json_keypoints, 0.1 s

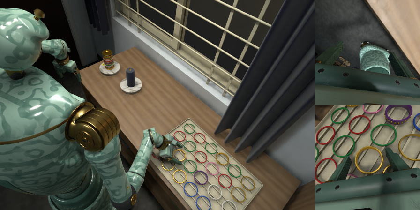R 327 -463 32, 22 -70 -68, -96 -29 0, 84. L 423 279 165, 1 0 -100, 17 -98 0, 110. Base. Camera -132 -501 980, 58 23 -78, 42 -90 5
{"right": {"points": [301.1, -378.3, 113.1, 376.9, -447.5, 32.0, 277.5, -478.0, 31.8]}, "left": {"points": [421.7, 279.1, 285.5, 434.0, 215.3, 165.5, 411.5, 343.3, 165.5]}, "base": [0.0, 0.0, 0.000]}

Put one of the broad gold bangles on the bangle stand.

{"right": {"points": [301.4, -378.5, 110.6, 377.2, -447.5, 29.5, 277.9, -478.1, 29.2]}, "left": {"points": [421.8, 279.2, 285.4, 434.1, 215.4, 165.4, 411.6, 343.5, 165.5]}}
